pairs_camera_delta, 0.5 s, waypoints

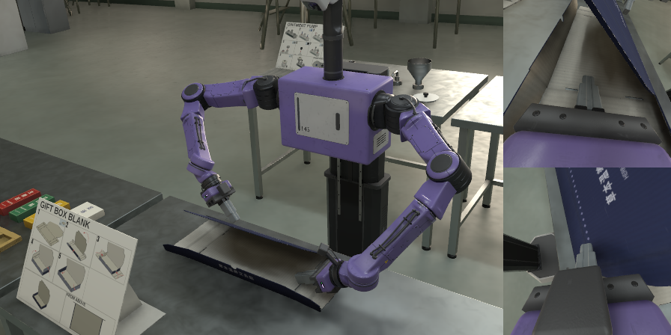R -55 165 1759, 55 82 -16, -67 32 -67, 0. L 139 310 1518, -69 20 69, 59 -38 71, 0. Base. Camera 1776, -8 -89 -44

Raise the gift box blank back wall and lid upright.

R: position x=+7 y=+24 z=-3 rotation rx=+5.6 ry=-6.8 rz=+7.8 | L: position x=+3 y=+11 z=+6 rotation rx=-0.5 ry=+0.9 rz=-1.4 | base forward=+0 left=+0 turn_left=+0.0
